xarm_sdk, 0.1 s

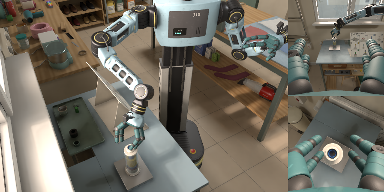R 618 -337 219, 50 -39 -77, -60 -80 1, 53, tips 19 -35 131, 19 34 131, -19 34 131, -19 -34 131. L 332 273 450, 40 -92 -7, -92 -40 -2, 112, tips 19 66 131, 19 -66 131, -19 -66 131, -19 66 131. Base. Camera 1267 -291 1015, -76 4 -65, 8 100 -3
right.set_servo_cartesian([617.8, -337.2, 219.4, 179.1, -39.3, -36.4])
right.set_gripper_position(400)
right.move_thumb(18.6, -34.7, 131.2)
right.move_index(18.6, 34.1, 130.9)
right.move_middle(-18.6, 34.1, 130.7)
right.move_ring(-18.6, -34.4, 130.9)
left.set_servo_cartesian([331.5, 272.9, 449.5, -166.7, -85.9, -79.9])
left.set_gripper_position(850)
left.move_thumb(18.6, 66.1, 131.0)
left.move_index(18.6, -66.2, 131.0)
left.move_middle(-18.6, -66.2, 131.0)
left.move_ring(-18.6, 66.2, 131.0)
base.move(0.0, 0.0, 0.0)

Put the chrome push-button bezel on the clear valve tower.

right.set_servo_cartesian([589.7, -367.5, 234.4, 179.2, -29.5, -40.1])
right.set_gripper_position(409)
right.move_thumb(18.6, -35.1, 131.2)
right.move_index(18.6, 34.9, 131.0)
right.move_middle(-18.6, 34.9, 130.7)
right.move_ring(-18.6, -35.1, 130.9)
left.set_servo_cartesian([331.3, 272.6, 449.7, -165.4, -85.8, -81.2])
